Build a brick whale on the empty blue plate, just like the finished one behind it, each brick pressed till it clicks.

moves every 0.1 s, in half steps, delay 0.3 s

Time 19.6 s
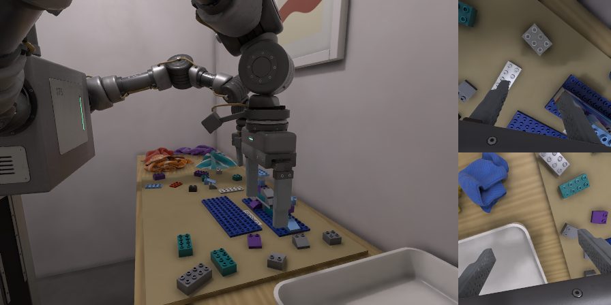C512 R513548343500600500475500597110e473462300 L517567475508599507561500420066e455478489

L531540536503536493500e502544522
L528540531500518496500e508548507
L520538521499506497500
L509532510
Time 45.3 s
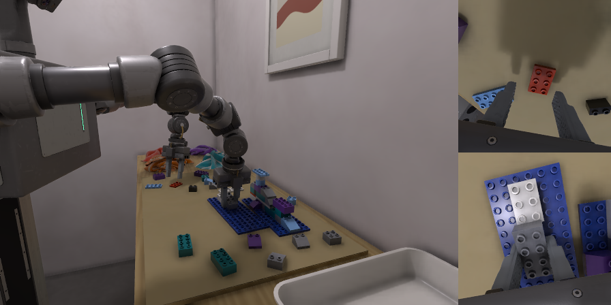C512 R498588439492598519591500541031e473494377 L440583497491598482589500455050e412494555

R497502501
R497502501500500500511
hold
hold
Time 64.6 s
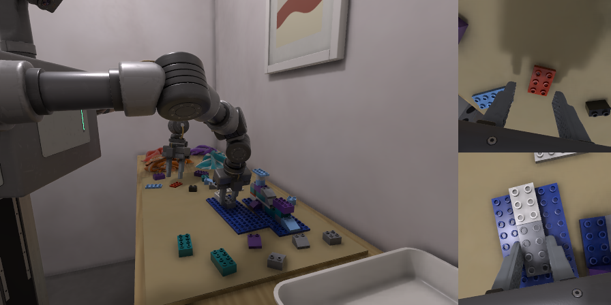C512 R496587443484592535591500541031e477499367 L441583497491598482590500456050e413493554

R500506500 L511514494500502500500
R500502500 L511522494
L506526496
L501526498
L500522500
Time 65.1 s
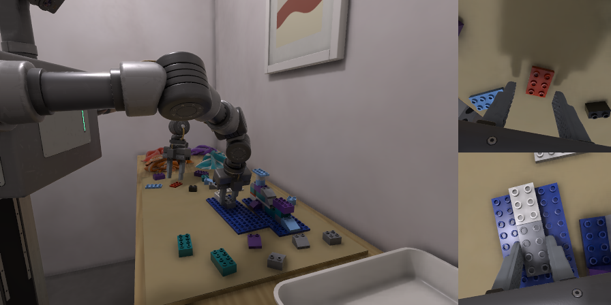C512 R496587443484592535591500541030e478498367 L442585496491598482590500455050e414494554

L500514500
hold
hold
R500502500498500499519 L500500500500500500460
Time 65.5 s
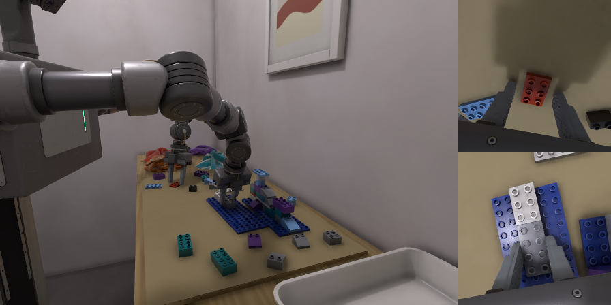C512 R496587443484592535591500541030e478498367 L442590496491598482589500455050e416496553

L500500500500500500460
L500500500500500500460
L500500500500500500464
hold
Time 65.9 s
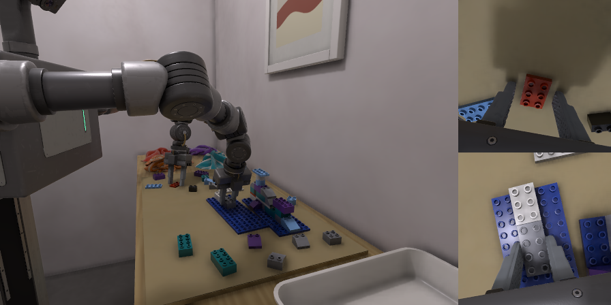C512 R496587443484592535591500541031e478498367 L442590496491598482589500455043e416497553

hold
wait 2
R500480496 L503480499
R499462487 L507462492
R498450456498500499500 L528448473500496500500
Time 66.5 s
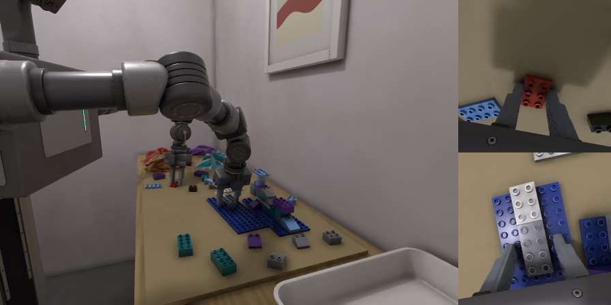C512 R496588443484593534591500541049e477498368 L442590496491598482589500455031e416497553

R497454423496498499500 L553448450500488500500
R499468400493498497500 L575460433500470500500e573464454
R497486391487498495500 L583478428500452500500e575472448
R496496388481498493500 L583488428500440500500
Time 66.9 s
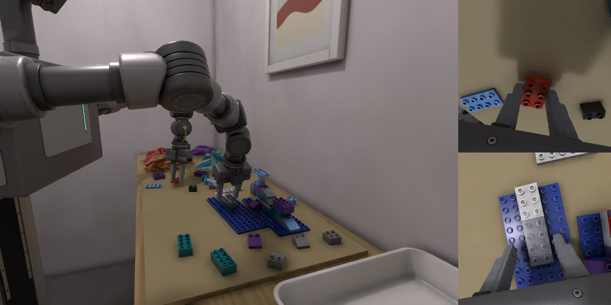C512 R496582440485593534591500541049e478493363 L445584494491598482590500456031e418493552

R495498390478496491500 L583492428498432499500
R496500388478496491500 L583492428498430499500
R496502388478496491500 L584492426500432500500
R496502386480496492500 L582494425500442500500
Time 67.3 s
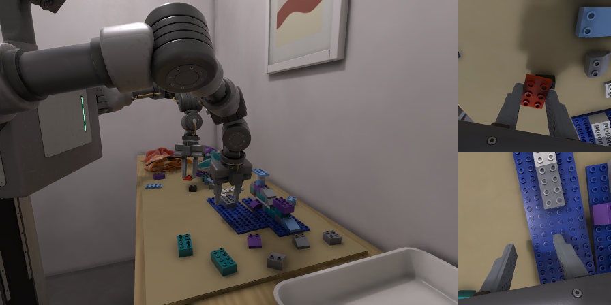C512 R496577418488596526591500542049e480484347 L461578480496598480599501484031e433488542

R496500386480498492500 L581498427501456498500e565498425
R496502388481498493500 L573508437499474497500e554502429
R497504391485498494500 L560518449498488499500
R496512403491498496500 L535526471
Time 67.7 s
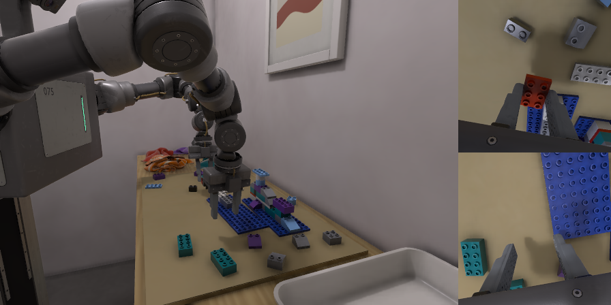C512 R495577395495599511589500545049e479478337 L478577465505598481595501530031e447487529

R496516419494500498500e494514435 L516526487
R497522449e500526457 L503518497501500498500
R498524478
R500518496
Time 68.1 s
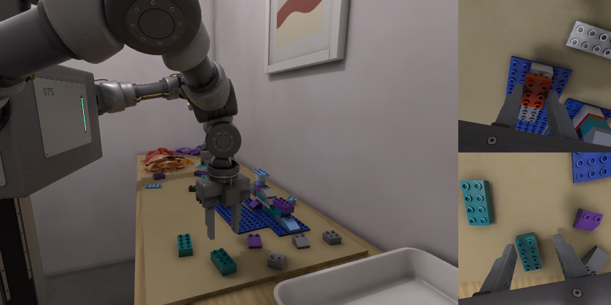C512 R495578373499600501589500546049e477474324 L491580455508598481591501542031e457489517

hold
hold
hold
hold
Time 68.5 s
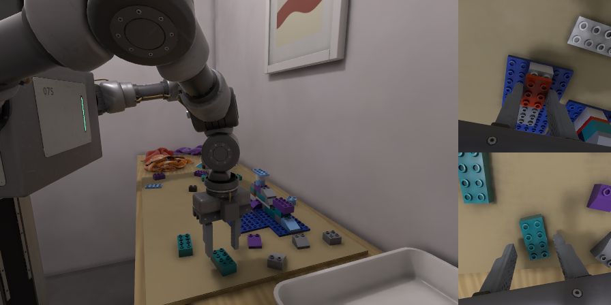C512 R495583366499600500589500546049e477479318 L491582454508598481591500542031e457490517

L499500502500502500500
L501502503
L501506503
L501506503
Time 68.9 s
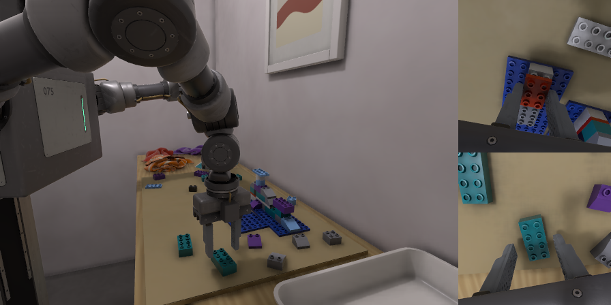C512 R495583366499600500589500546049e477479318 L491582454508598481591500542031e457490517

L501504503
L501504503
L500508500
L500516500
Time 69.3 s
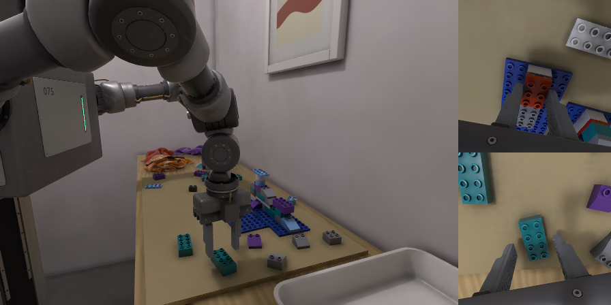C512 R495583366500600500589500546049e477479318 L491583455508598481591500541031e457491517

R500500500 L501522498
L501526498
L501524498
hold
